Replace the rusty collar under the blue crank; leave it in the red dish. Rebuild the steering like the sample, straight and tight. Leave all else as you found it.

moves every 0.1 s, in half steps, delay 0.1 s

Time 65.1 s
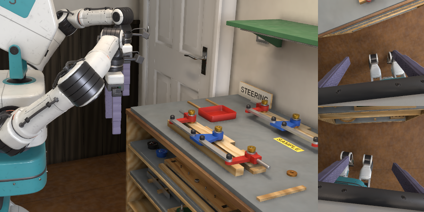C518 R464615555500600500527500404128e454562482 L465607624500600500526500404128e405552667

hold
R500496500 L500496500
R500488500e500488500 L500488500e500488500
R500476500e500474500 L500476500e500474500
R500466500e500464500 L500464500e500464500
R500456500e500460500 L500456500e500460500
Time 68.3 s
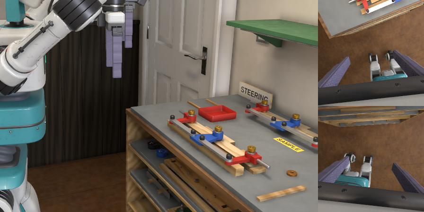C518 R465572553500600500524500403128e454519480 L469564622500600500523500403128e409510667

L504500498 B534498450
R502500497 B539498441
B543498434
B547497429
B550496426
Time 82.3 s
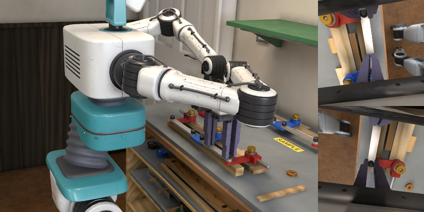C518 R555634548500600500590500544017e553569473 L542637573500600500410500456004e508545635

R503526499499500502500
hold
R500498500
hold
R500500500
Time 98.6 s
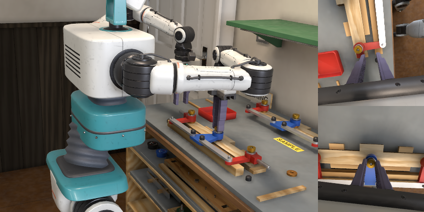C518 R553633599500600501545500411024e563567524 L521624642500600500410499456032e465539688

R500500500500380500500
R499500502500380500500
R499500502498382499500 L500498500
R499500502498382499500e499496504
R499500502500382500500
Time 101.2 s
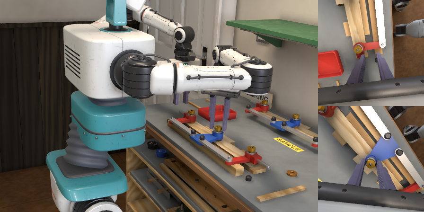C518 R553633599500600500412500547034e563566525 L521624642500600500410499456032e464539688

R502500501500618500500
R500502500500618500500
R500500500500618500500e501494498
R500500500500618500500
R500500500500618500500
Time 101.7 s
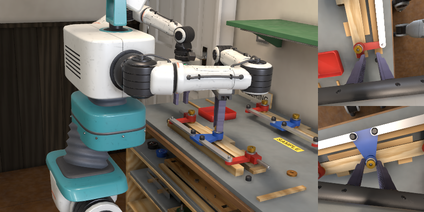C518 R553633599500600500503500600034e563566525 L521624642500600500410500456032e464539688

R500500500500618500500
R500500500501618498500e501496498
R500500500500618500500
R500500500500618500500
R500500500500618500500
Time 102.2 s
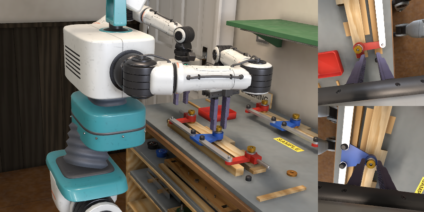C518 R553633599500600500592500540034e563566525 L521624642500600500410499456032e464539688

R500500500500618500500e500500500
R500500500500618500500
R500500500500618500500
R500500500500618500500e501496498
R500500500500620500500
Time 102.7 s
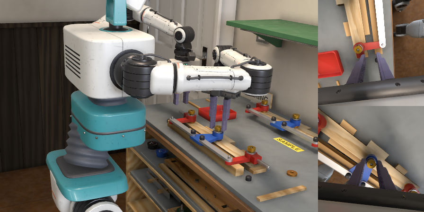C518 R553633600500600500576500435034e563567525 L521624642500600500410499456032e464539688

R500500500500620500500
R500500500500618500500
R500500500500618500500e500500500
R500500500501618498500
R500500500501618498500
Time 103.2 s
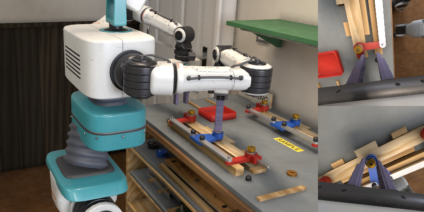C518 R553633599500600500474500404034e563567525 L521624642500600500410499456032e464539688

R500500500502610501466e501496498
R501500498500568500500
R501500498500524500500
hold
hold
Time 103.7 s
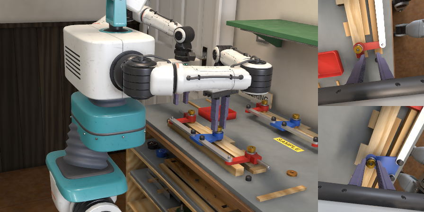C518 R553633599500600500421500439025e563566525 L521624642500600500410499456032e464539688

hold
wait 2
R499500502500450500500
R499500502500400500500
R499500502500382500500
R500500500500382500500e500496500
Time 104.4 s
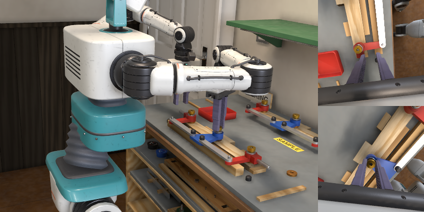C518 R553633599500600500449500414024e563566525 L521624642500600500410499456032e464539688

R500500500500382500500
R500500500500382500500
R500500500500382500500
R500500500498382499500e499498504
R500500500498382499500
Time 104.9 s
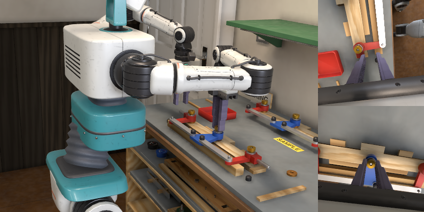C518 R553633599500600501555500417024e563567524 L521625642499600500410499456032e464539688

R500500500500380500500
R500500500498380499500e501492503
R500500500498382499500
R500500500498382499500
R500500500500382500500
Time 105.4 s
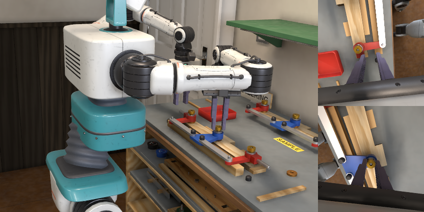C518 R553633599500600500599500514024e563566525 L521624642500600500410499456032e464539688

R500500500500382500500
R500500500498382499500e501492503
R500500500498382499500
R500500500500382500500
R500500500499380502500
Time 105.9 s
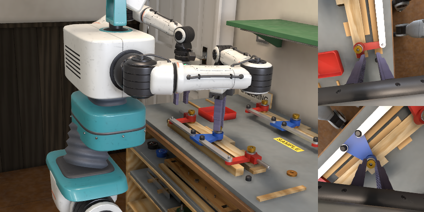C518 R553633599501600500531500595024e563566525 L521624642500600500410500456032e464539688

R500500500499380502500e501496503
R500500500500382500500
R500500500500382500500
R500500500500382500500
R500500500500390500510e501496503
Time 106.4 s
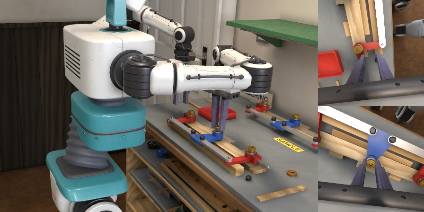C518 R553633599500600500427500569024e563566525 L521624642500600500410499456032e464539688

R500500500500432500500
R500500500500476500500
hold
hold
hold
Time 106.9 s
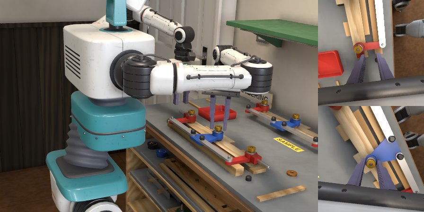C518 R553633599500600501402500522034e564565524 L521624642500600500410499456032e464539688

hold
hold
R500500500500550500500
R500500500500600500500
R499500502500616500500
R499500502500618500500e501496503
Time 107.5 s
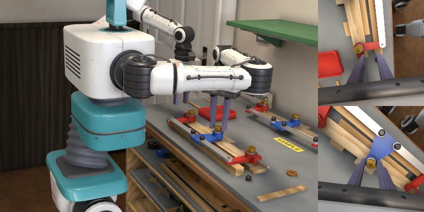C518 R553633599500600500424500565034e563566525 L521624642500600500410499456032e464539688

R500500500500618500500
R501498498500618500500
R501500498500618500500e502496501
R500500500500618500500
R499500502500618500500
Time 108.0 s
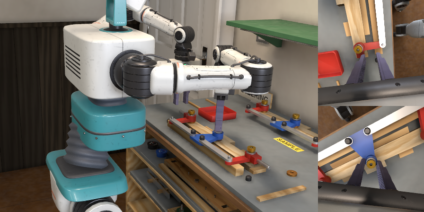C518 R553633599500600500525500597034e563566525 L521624642500600500410500456032e464539688

R500500500500618500500
R500500500500618500500e501496498
R500500500500620500500
R500500500500620500500
R500500500500618500500
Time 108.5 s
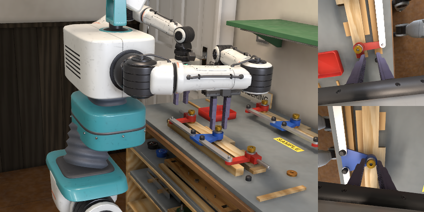C518 R553633599500600500598500518034e563566525 L521624642500600500410499456032e464539688

R500500500500618500500e501496503
R500500500500618500500
R500500500500618500500
R500500500500618500500
R500500500500618500500e501496498
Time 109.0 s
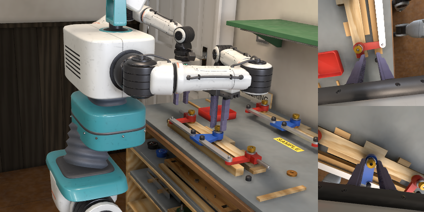C518 R553633599500600500559500420034e563566525 L521624642500600500410499456032e464539688

R500500500500618500500
R500500500500618500500
R500500500500618500500
R500500500501618498500
R500500500501610498466e500500500
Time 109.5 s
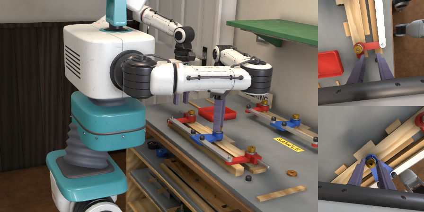C518 R553633599500600500453500412034e563566525 L521624642500600500410499456032e464539688

R500500500500568500500
R500500500500524500500
hold
hold
hold
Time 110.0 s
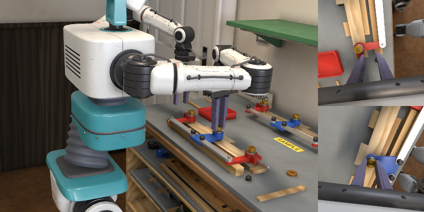C518 R553633600501600500421500438024e563566525 L521624642500600500410499456032e464539688

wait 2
R501500498500450500500
R501500498500400500500e501494498
R501500498499384502500
R500500500499382502500
R500500500500382500500
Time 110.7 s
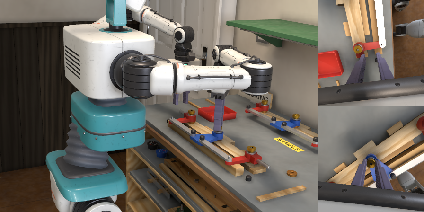C518 R553633599500600500480500402024e563566525 L521624642500600500410500456032e464539688

R500500500500382500500e500498500
R502500501500382500500
R502500501500382500500
R502500501498382499500e501494503
R501500503498382499500
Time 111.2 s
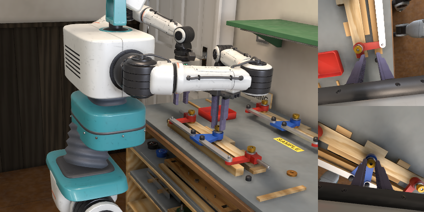C518 R553633599500600500580500439024e563567524 L521624642500600500410499456032e464539688

R501500503500380500500
R499500502500380500500
R499500502500382500500e501494503
R499500502500382500500
R499500502500382500500
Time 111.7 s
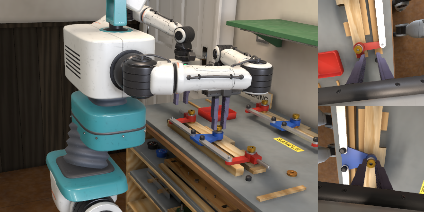C518 R553633599500600500589500546024e563566525 L521624642500600500410500456032e464539688

R499500502500382500500
R499500502500380500500e501496503
R497500501500380500500
R497500501500382500500
R497500501499382502500
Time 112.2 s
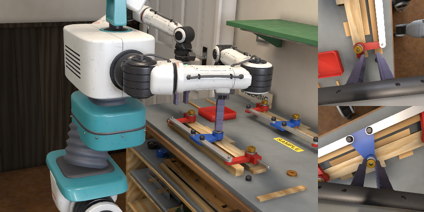C518 R553633599501600500497500600024e563565525 L521624642500600500410499456032e464539688

R497500501499382502500e501496503
R497500501500382500500
R498500499500380500500
R498500499497388501510
R498500499498432499500
